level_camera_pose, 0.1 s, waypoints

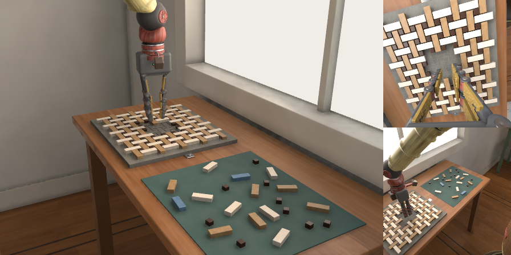R -108 403 1117, 0 100 0, -95 0 -31, 24. Camera 469, 0 38 93, 100 0 0
R473601529500600500405500469024

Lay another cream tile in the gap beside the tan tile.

R485602511500600500400500492024
